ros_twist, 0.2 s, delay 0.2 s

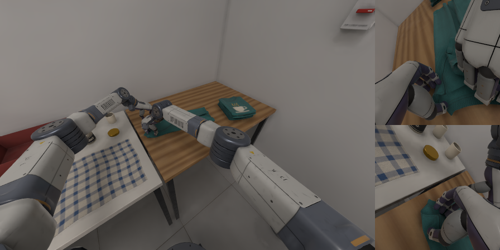R 610 263 17, 6 -1 -100, 38 92 2, 38, tips 14 21 124, 21 74 125, 4 74 125, -12 72 122, -28 74 109. L 729 317 17, 2 -2 -100, -67 75 -3, 37, tips 15 -22 124, 21 -74 125, 4 -74 125, -12 -72 122, -28 -74 109. Base. Head 6 42. Camera 132 8 524, 74 8 -67, 10 -99 0

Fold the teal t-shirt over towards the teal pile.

right_twist: {linear: {x: 0.000, y: 0.000, z: 0.000}, angular: {x: 0.00, y: 0.00, z: 0.00}}
right_gripper: {position: 0.013}
right_thumb: {thumb_x: 0.000, thumb_y: -0.001, thumb_z: 0.003}
right_index: {index_x: 0.002, index_y: -0.007, index_z: 0.000}
right_middle: {middle_x: 0.000, middle_y: -0.006, middle_z: 0.000}
right_ring: {ring_x: 0.000, ring_y: -0.016, ring_z: 0.000}
right_little: {little_x: 0.003, little_y: -0.019, little_z: 0.000}
left_twist: {linear: {x: -0.001, y: -0.002, z: 0.001}, angular: {x: -0.01, y: 0.01, z: 0.00}}
left_gripper: {position: 0.014}
left_thumb: {thumb_x: -0.002, thumb_y: 0.013, thumb_z: 0.007}
left_index: {index_x: 0.000, index_y: 0.000, index_z: 0.000}
left_middle: {middle_x: 0.000, middle_y: 0.005, middle_z: -0.001}
left_ring: {ring_x: 0.000, ring_y: 0.011, ring_z: 0.000}
left_little: {little_x: -0.001, little_y: 0.011, little_z: 0.000}
cmd_vel: {linear: {x: 0.000, y: 0.000}, angular: {z: 0.00}}
head: {pan: 0.00, tilt: 0.00}
